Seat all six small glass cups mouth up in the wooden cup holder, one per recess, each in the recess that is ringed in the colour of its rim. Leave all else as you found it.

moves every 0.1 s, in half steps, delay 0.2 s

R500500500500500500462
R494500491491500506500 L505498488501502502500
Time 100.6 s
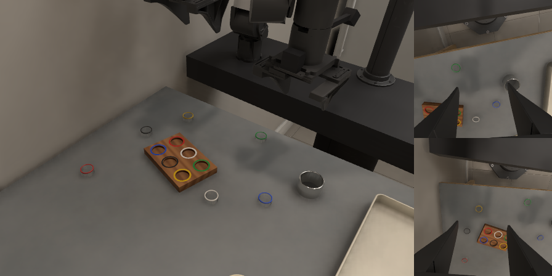C540 R496570422500600499579499439075 L544588385499600500578501437075

R484502477479500516500 L513494472502506506500
R472500464468500527500 L533492446502506508500
R461496455456500537500 L558488416502506508500
R455494448451500542500 L575480395
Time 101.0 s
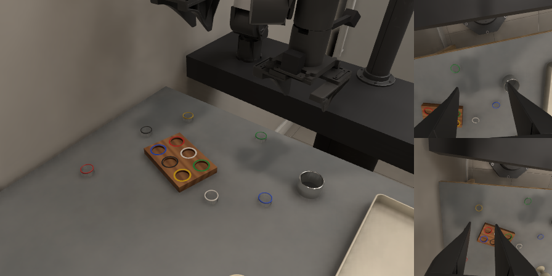C540 R495570421497600495579499439037 L546590383501600501577500436075

R451498443447500543500 L586474390503506512500
R446520436448500545500 L596480402
R439546427446500546500 L608488417503508510500
R433576421446500546500 L608494438
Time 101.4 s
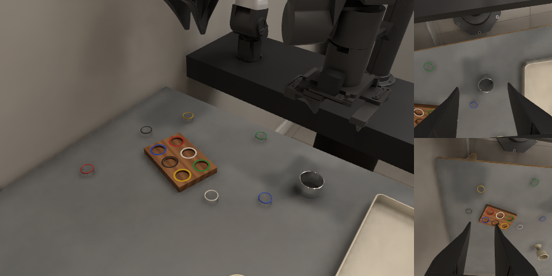C540 R491570416482595474579499439037 L559588367500600501579500438075

R427602412445500548500 L595494454503506510500
R436620422450500545500 L572492468
R451626441460498536500 L548494477
R467616461468498529500 L527496486
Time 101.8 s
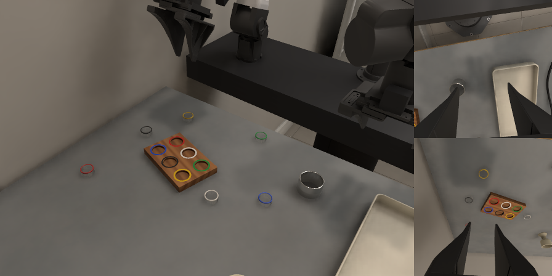C540 R486587410469586459579499439037 L576588359500600501579501438075

R479598477
R488578485482498519500
R492556492487498514500
R494534491492498510500 L500496500
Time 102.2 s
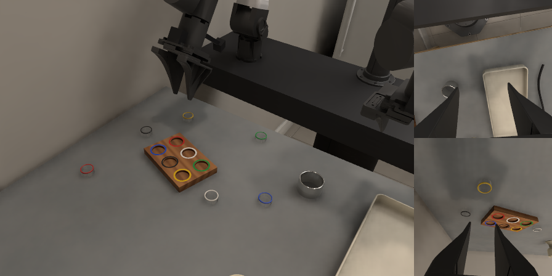C540 R486605409464580452579499439037 L579588357499600501578502437075

R492520492496498509500 L500496500502502506500
R494514493
hold
L502496501
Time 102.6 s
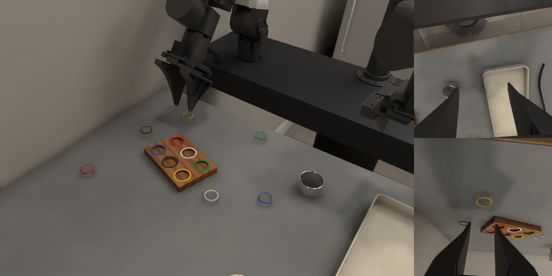C540 R485609408462577449580499439037 L579588357498600501577502437075

hold
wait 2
R502514506504500501500
R504526515512500497500
R507538525516502491500
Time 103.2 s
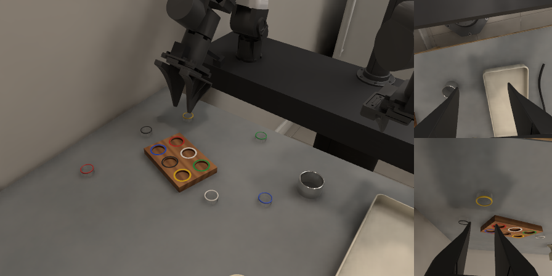C540 R485610408461577449580500439037 L579588357498600501577502437075

R510544530520502490500
R510544530520502490500
R512540528520502490500
R511538526518502491500
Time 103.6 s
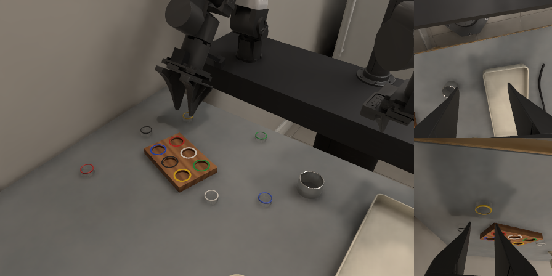C540 R486614410464581453579500439037 L579588357498600501577502437075

R508530523
hold
hold
hold
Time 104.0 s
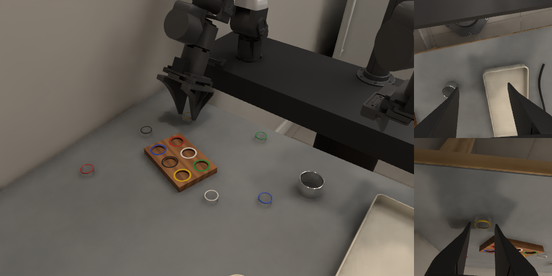C540 R487618412467585458579501439037 L579588357498600501577502437075

R499504504502500499485
R496500501500500500500
R495494497499500502500
R492488492495500503500
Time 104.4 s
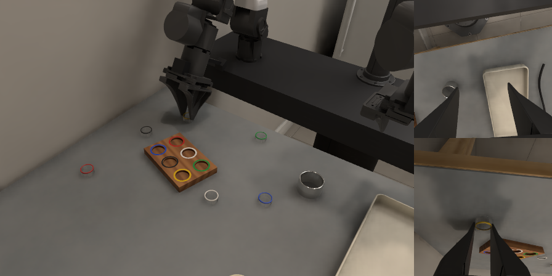C540 R487618412467585458579500439024 L579588357498600501577502437075

R487468483488500509500
R480448472483500513500
R480434458486496510500
R484432442495492503500
R485440413507486496500
R488450387518480489500
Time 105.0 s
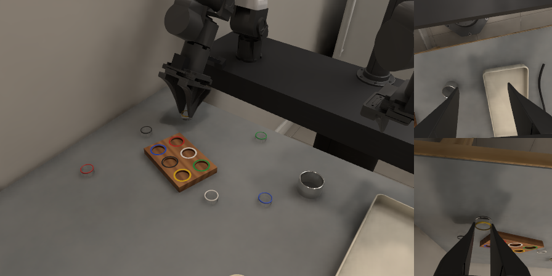C540 R486613409464581454579500439024 L579588357498600501577502437075

R499476372528476482500
R511498371536476478500
R523510370536476480500
R532518373535476482500
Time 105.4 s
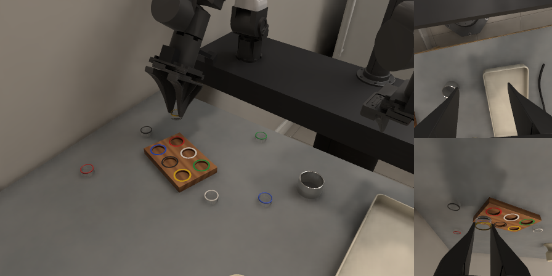C540 R482604391470583453584500446024 L579588357498600501577502437075

R538522388529480486500
R536524410526484489500
R532528442522488490500
R525532469521494492500
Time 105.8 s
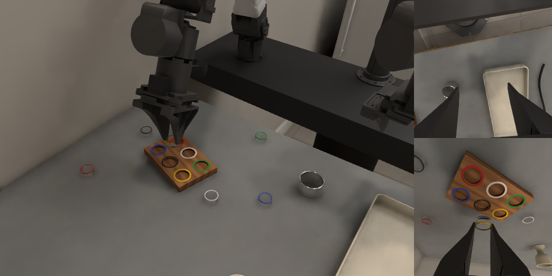C540 R484605368480589458591500457024 L579588357498600501577502437075

R518534491519498493500
R511532503517500493500
R508526506
hold
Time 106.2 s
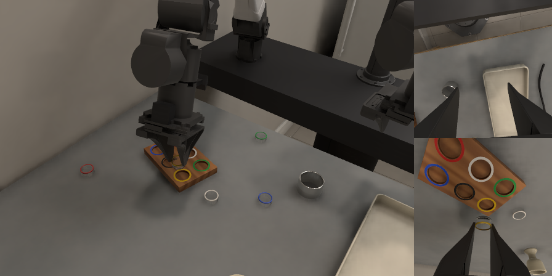C540 R487608362484592464592501462024 L579588357498600501577502437075

hold
R504506499
hold
hold
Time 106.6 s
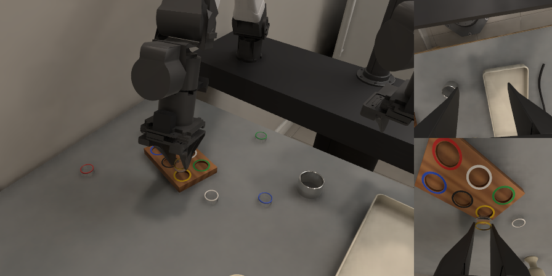C540 R488610363486593467592501462024 L579588357498600501577502437075

R503524497503500497500
R505542497504498493500
R506556500506498492500
R507562502508498492500
R506552500
R505532495
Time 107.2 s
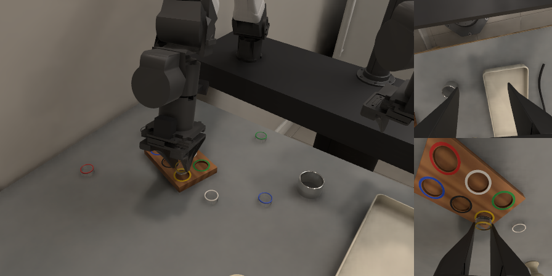C540 R488615364488595470592500462024 L579588357498600501578502437075

R500516485496498499497
R496500478490498501500
R494496477
R497500480
R499516490498498499500
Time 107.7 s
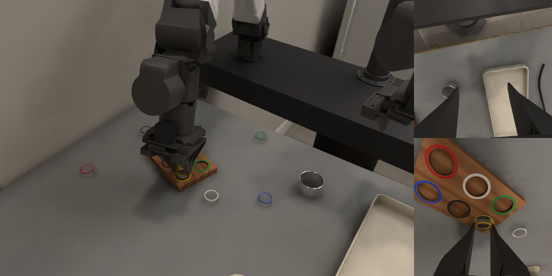C540 R488615363487594469593500462024 L579588357498600501578502437075

R503532497503498497500
R504536499
hold
hold
